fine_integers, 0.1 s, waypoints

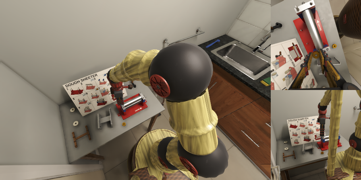R 447 156 1025, 0 0 -100, -99 13 0, 26. Base. Camera 44 172 1732, 54 -18 -82, -31 -95 0
44660,15622,102462,-20740,23555,29,2648,0,0,0

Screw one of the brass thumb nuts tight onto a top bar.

44665,15601,102482,-11749,29111,1,2054,-4,9,2
